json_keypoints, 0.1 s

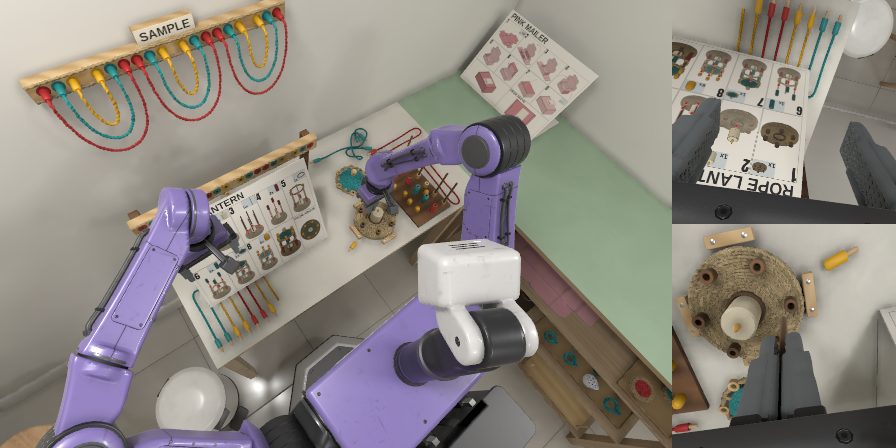R 421 -303 141, 0 -1 -100, 6 100 -1, 6. L 452 166 366, 0 0 -100, 0 100 0, 94. Base. Camera 121 182 1096, 30 -34 -89, -62 -78 9
{"right": {"points": [420.9, -302.5, 261.4, 420.1, -316.2, 141.5, 421.7, -290.2, 141.3]}, "left": {"points": [451.6, 165.7, 485.7, 451.5, 222.7, 365.7, 451.7, 108.7, 365.7]}, "base": [0.0, 0.0, 0.000]}

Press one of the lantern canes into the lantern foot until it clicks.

{"right": {"points": [417.5, -294.9, 257.5, 416.9, -305.1, 137.5, 418.1, -284.7, 137.5]}, "left": {"points": [451.5, 165.1, 485.8, 451.5, 222.0, 365.7, 451.7, 108.0, 365.8]}}
